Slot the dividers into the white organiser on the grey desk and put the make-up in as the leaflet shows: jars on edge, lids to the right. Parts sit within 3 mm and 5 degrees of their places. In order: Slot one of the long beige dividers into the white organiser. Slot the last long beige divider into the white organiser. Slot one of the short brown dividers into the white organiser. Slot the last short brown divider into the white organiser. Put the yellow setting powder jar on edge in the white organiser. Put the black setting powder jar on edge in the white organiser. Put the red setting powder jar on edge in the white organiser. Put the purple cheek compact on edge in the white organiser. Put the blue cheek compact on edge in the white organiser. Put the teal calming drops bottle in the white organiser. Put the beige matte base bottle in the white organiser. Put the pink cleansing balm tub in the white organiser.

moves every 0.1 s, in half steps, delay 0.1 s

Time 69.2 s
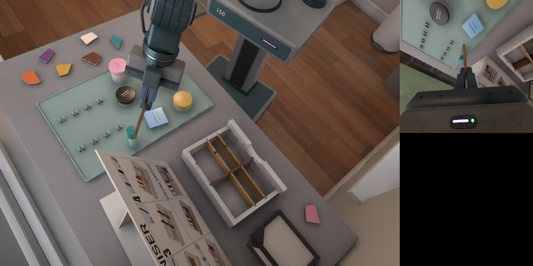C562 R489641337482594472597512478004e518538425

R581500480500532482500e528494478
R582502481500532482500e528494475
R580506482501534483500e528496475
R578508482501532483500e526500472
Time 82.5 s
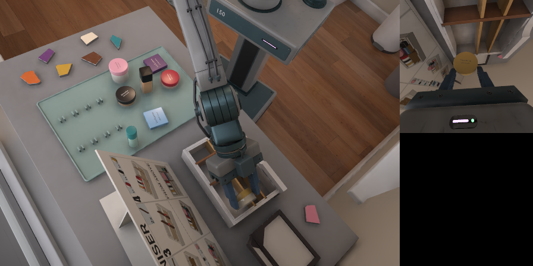C562 R547655289540571442583499556052e501580402

hold
hold
hold
R503502497
R504506496
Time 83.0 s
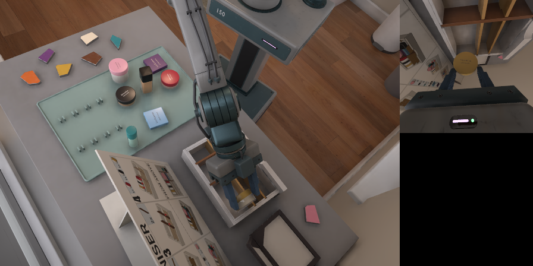C562 R547655289539571441583500555052e501581402

R507508496503500500500
R506508498
R501510499
R499512501
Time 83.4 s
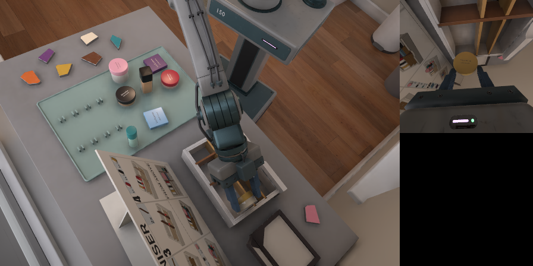C562 R548657288539571442583499555052e502581400

R499510501
R500510500
R500510500
R500512500
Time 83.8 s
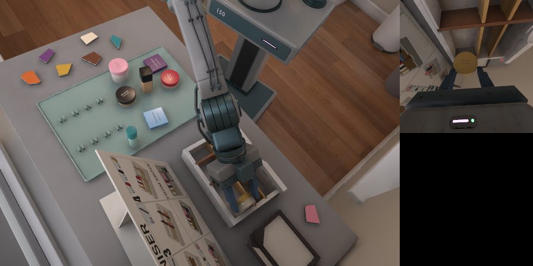C562 R548660288539571442583499555052e502583399

R500512500
R500512500
R500510500
R499510501
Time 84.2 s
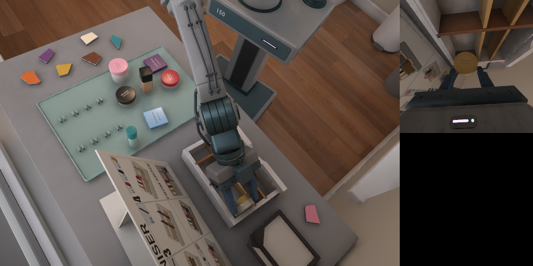C562 R548662288539571442583499555052e502584399

R499510501
R500510500
R500510500
R500510500
